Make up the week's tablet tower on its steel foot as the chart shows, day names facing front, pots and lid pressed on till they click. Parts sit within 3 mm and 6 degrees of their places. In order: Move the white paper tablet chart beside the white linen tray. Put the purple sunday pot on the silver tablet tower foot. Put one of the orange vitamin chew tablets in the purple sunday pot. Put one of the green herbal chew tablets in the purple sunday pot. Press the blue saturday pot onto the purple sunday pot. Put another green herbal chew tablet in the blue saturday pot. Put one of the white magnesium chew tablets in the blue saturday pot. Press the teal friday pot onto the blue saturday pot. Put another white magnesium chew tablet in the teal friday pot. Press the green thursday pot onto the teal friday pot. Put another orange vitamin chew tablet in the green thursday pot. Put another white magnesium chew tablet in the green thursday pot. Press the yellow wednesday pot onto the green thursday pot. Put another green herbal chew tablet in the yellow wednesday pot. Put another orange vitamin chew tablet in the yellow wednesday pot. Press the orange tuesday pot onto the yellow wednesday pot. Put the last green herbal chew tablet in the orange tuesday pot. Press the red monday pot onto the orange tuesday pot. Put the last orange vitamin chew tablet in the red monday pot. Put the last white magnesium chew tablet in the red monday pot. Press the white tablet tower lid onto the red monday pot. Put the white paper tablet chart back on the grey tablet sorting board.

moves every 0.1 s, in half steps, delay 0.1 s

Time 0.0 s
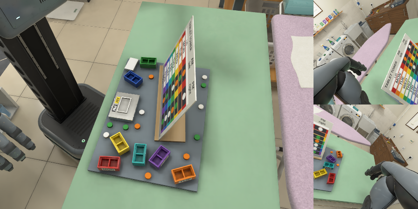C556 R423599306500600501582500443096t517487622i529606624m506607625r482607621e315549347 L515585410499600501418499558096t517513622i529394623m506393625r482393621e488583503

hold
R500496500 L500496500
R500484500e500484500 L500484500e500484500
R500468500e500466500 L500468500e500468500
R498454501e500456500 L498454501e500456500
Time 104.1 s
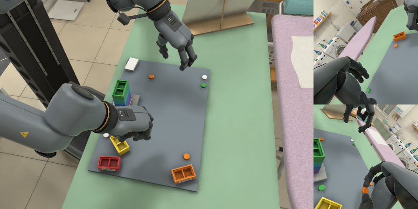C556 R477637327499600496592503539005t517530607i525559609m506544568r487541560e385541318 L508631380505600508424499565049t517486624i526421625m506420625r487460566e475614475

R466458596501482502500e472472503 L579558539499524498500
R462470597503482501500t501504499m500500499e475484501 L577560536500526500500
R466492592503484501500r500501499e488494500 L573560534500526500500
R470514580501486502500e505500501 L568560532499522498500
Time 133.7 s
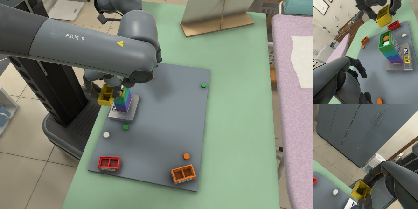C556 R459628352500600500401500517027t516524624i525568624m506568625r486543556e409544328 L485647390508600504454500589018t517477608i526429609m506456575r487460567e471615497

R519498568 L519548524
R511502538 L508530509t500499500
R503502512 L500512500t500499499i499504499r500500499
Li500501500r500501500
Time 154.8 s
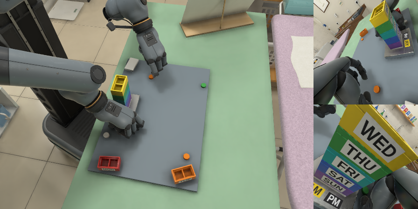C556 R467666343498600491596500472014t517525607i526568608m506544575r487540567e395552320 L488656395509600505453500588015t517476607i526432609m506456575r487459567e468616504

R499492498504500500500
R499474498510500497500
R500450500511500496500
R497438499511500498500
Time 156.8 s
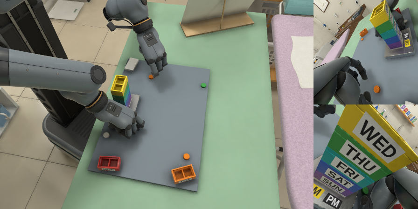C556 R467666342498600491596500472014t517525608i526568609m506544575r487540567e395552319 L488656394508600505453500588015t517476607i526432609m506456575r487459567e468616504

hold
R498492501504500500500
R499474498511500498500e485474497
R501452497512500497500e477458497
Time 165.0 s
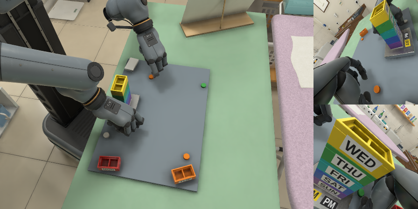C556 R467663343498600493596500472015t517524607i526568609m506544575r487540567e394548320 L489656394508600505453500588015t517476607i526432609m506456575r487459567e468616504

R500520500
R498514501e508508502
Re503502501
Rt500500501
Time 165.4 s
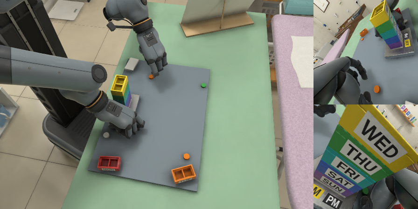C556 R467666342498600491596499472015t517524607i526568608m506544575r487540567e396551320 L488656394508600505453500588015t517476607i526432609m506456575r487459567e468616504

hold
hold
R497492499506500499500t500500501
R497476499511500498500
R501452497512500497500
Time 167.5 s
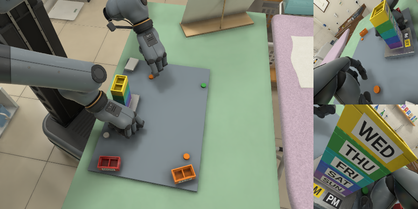C556 R467666342497600491596500472015t517524608i526568609m506544575r487540567e397550320 L488656394508600505453500588015t517476607i526432609m506456575r487459567e468616504

hold
hold
R497492499504500500500t501500501
R497474499510500497500
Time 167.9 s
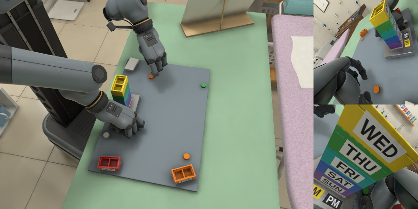C556 R467667342498600491596500472014t517524607i526567608m506544575r487540567e397551320 L488656394508600505453500588015t517476607i526432609m506456575r487459567e468616504

R499450498511500496500
R497438499510500497500
R498446501506500499500
R500462500
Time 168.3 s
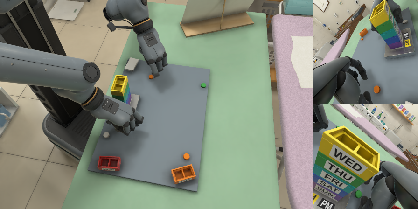C556 R467658342500600499596499471015t518524608i526568609m506544575r487540567e391544319 L488656394508600505453500588015t517476607i526432609m506456575r487459567e468616504

R500482500
hold
hold
hold
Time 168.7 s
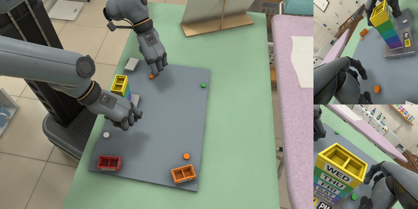C556 R467653342500600500596500471015t518524608i526568609m506544575r487540567e389541319 L489656394508600505453500588015t517476607i526432609m506456575r487459567e468616504

R501516502497500502500
R501534502492500502500
R501550502490500503500
R502554499490500503500
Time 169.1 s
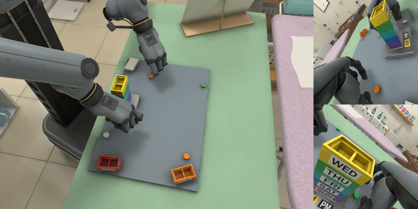C556 R467658342499600496596500472015t518524608i526568609m506544575r487540567e391543319 L488656394508600505453500588015t517476607i526432609m506456575r487459567e468616504

R500544500492500502500
R499530503496500500500
R498520501
R500512500
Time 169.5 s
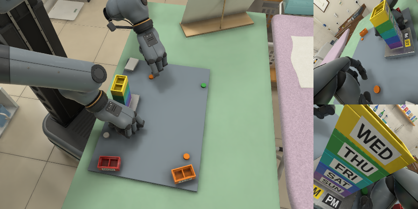C556 R467666342497600491596500472015t518524608i526568609m506544575r487540567e396550320 L488656394508600505453500588015t517476607i526432609m506456575r487459567e468616504

R498510501t499500500
Re509500504
hold
hold
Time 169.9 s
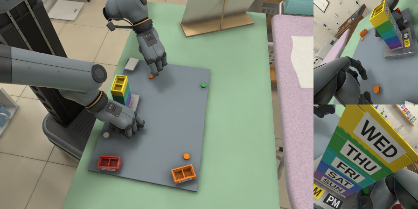C556 R467667342498600491596500472014t517525607i526568608m506544575r487540567e397551320 L488656394508600505453500588015t517476607i526432609m506456575r487459567e468616504

R497492499504500500500
R498474497509500499500
R501450497511500498500
R500438500511498498500
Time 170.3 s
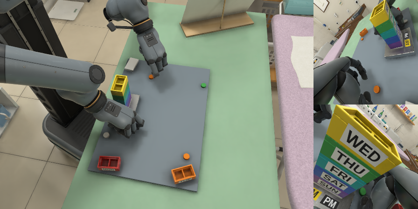C556 R467663342498600496596500471015t517525608i526568609m506544575r487540567e395548320 L489656394508600505453500588015t517476607i526432609m506456575r487459567e468616504

R500446500506500499500
R499462503
R500482500
hold
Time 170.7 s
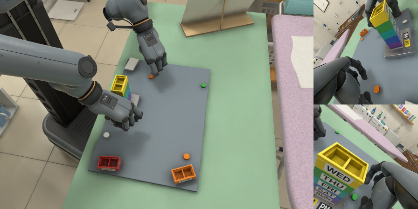C556 R467653343499600499596500471015t517525608i526568609m506544575r487540567e390540320 L488656394508600505453500588015t517476607i526432609m506456575r487459567e468616504

hold
hold
R498516501496500500500
R499534503492500502500
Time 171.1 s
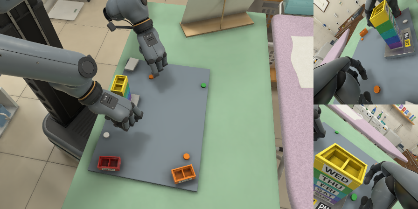C556 R467653342499600499596501471015t517525608i526568609m506544575r487540567e390540320 L488656394508600505453500588015t517476607i526432609m506456575r487459567e468616504

R499550503492500502500
R500554500491500501500
R500544500491500501500
R500528500
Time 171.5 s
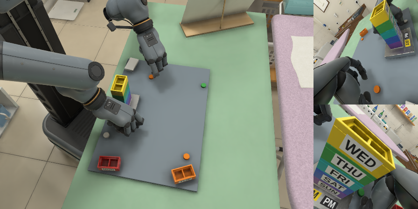C556 R467664343497600493596500472015t517525608i526568609m506544575r487540567e395547320 L489656394508600505453500588015t517476607i526432609m506456575r487459567e468616504

R500518500
R498514501
R498510501
Rt501500500
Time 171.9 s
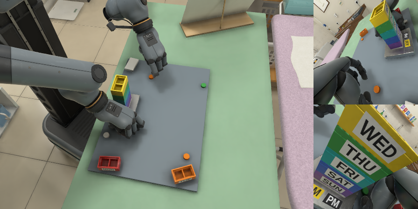C556 R467666342498600491596499471014t517525607i526568608m506544575r487540567e397551320 L488656394508600505453500588015t517476607i526432609m506456575r487459567e468616504

hold
hold
R497492499504500500500
R497474499509500499500t501499501
R499450498511500498500t500500501
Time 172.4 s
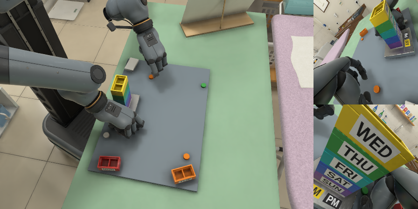C556 R467665342498600494596500471014t518525607i526568609m506544575r487540567e396550320 L488656394508600505453500588015t517476607i526432609m506456575r487459567e468616504

R500438500511498498500
R500446500e481454504
R498464501502500499500e491468505
R500482500e498484504
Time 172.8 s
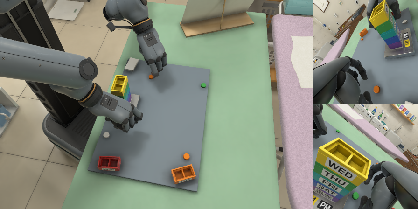C556 R467654342500600499596500472015t518525608i526568609m506544575r487540567e391542320 L488656394508600505453500588015t517476607i526432609m506456575r487459567e468616504

Re501496502
hold
hold
R501516502497500502500
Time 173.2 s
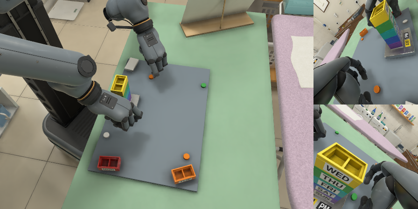C556 R467653342500600499596500472015t518525608i526568609m506544575r487540567e390539320 L488656394508600505453500588015t517476607i526432609m506456575r487459567e468616504

R501534502492500502500
R501548502492500502500
R500554500492500502500
R500544500492500502500
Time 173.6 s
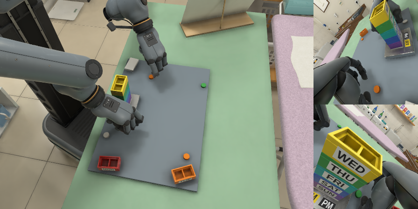C556 R467661342498600495596501472015t518525608i526568609m506544575r487540567e394544320 L488656394508600505453500588015t517476607i526432609m506456575r487459567e468616504

R500528500
R501518502497500499500
R498514501
hold
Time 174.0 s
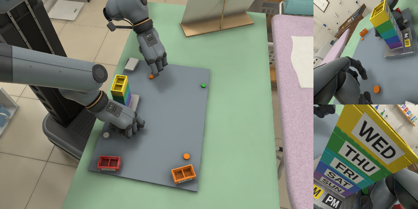C556 R467666342497600491596500472014t517525608i526568609m506544575r487540567e397550321 L488656394508600505453500588015t517476607i526432609m506456575r487459567e468616504

R498508501t500499500
Rt500499500
hold
R498504501501500502500
R497492499504500500500
R497474499511500498500
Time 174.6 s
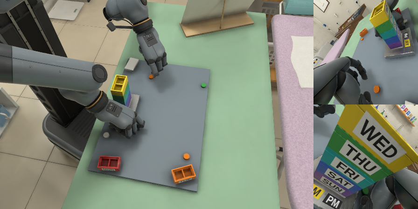C556 R467666342497600491596500472015t517524607i526568608m506544575r487540567e397550321 L488656394508600505453500588015t517476607i526432609m506456575r487459567e468616504

R499450498512500497500
R500438500510500497500
R500446500506500499500
R500464500
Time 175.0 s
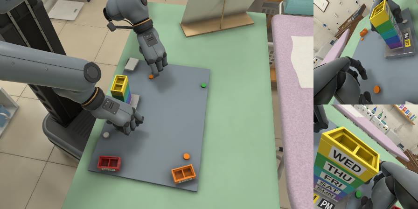C556 R467658342499600499596500472015t517524607i526568609m506544575r487540567e392543320 L488656394508600505453500588015t517476607i526432609m506456575r487459567e468616504

R500482500
hold
R500500500
hold
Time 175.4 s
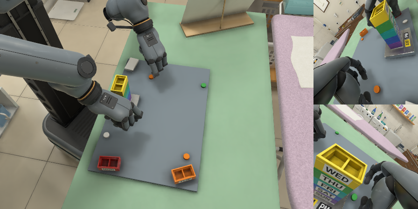C556 R467653342499600500596501472015t517524607i526568609m506544575r487540567e390540320 L489656394508600505453500588015t517476607i526432609m506456575r487459567e468616504

R500502500
R501516502496500500500
R501534502491500501500
R500550500489500502500
R500554500489500502500
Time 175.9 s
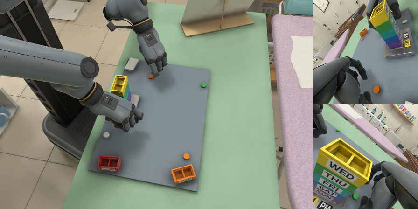C556 R467656343499600497596500472015t517524607i526568609m506544575r487540567e392543320 L488656394508600505453500588015t517476607i526432609m506456575r487459567e468616504

R498544501492500502500
R498530501496500500500
R500518500497500499500e511514503
R500514500e512504505
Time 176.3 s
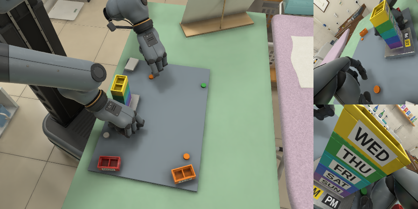C556 R467666342498600491596500472015t517524607i526568609m506544575r487540567e396550320 L489656394508600505453500588015t517476607i526432609m506456575r487459567e468616504

Re509504504
hold
R497508499t500500501
hold
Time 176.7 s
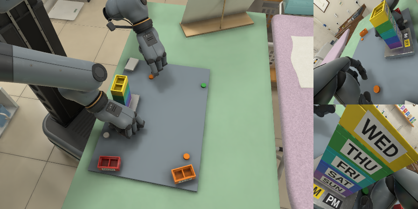C556 R467667342498600491596499472014t517524607i526568608m506544575r487540567e398550321 L488656395508600505453500588015t517476607i526432609m506456575r487459567e468616504

R497506499
R497492499505500501500
R499476498511500498500
R501452497512500497500
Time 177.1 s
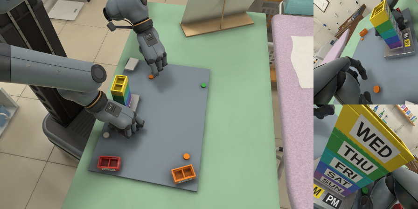C556 R467665342498600493596500472015t517524608i526568609m506544575r487540567e397549321 L488656394508600505453500588015t517476607i526432609m506456575r487459567e468616504

R497438499511500498500
R500444500506500499500
R501462502
R502482499
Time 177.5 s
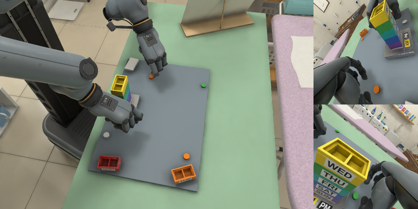C556 R467654342500600500596500472015t517524608i526568609m506544575r487540567e391541320 L488656394508600505453500588015t517476607i526432609m506456575r487459567e468616504

hold
R500500500
hold
R498502501
